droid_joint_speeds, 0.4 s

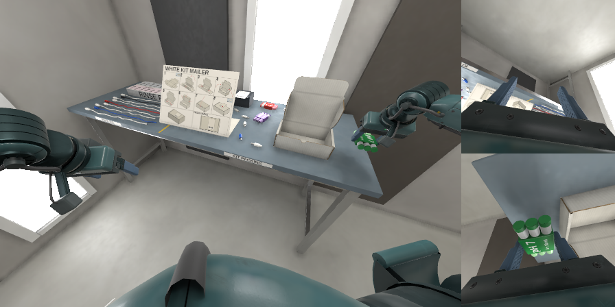R joints 104 90 -100 97 -108 73 -136, 451 -573 125, 38 -26 -89, 55 83 0, 58. L joints 112 64 -104 133 -107 75 -114, 429 223 151, 49 -4 -87, 8 100 0, 83. Torso joints 333. Base. Camera 111 -17 449, 74 -15 -66, -19 -98 0

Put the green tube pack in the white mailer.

[0.00, 0.00, 0.00, 0.00, 0.00, 0.00, 0.00, 0.50, 0.00, 0.00, 0.00, 0.00, 0.00, 0.00, 0.00, 0.25, 0.000, 0.083, 0.146, -0.010]
